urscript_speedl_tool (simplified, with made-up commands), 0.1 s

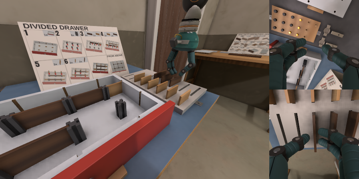R 186 130 377, 0 100 0, -63 0 78, 16, tips 0 -17 145, 12 16 147, -12 16 147. L -460 -45 -29, 1 100 0, -81 0 58, 31, tips 0 25 145, 12 -23 147, -12 -23 147. Base. Head -30 30. Camera 190, 0 50 87, 100 0 0

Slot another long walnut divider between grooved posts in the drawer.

right: speedl(in_tool([-0.001, 0.000, 0.025, 0.00, 0.00, 0.00]), a=5)
right: rq_move(223)
right: set_thumb([0.000, 0.000, 0.000])
right: set_index([0.000, 0.000, 0.000])
right: set_middle([0.000, 0.000, 0.000])
left: speedl(in_tool([0.000, 0.000, 0.000, 0.00, 0.00, 0.00]), a=5)
left: rq_move(192)
left: set_thumb([0.000, 0.000, 0.000])
left: set_index([0.000, 0.000, 0.000])
left: set_middle([0.000, 0.000, 0.000])
set_base([0.000, 0.000, 0.00])
set_head([0.00, 0.00])
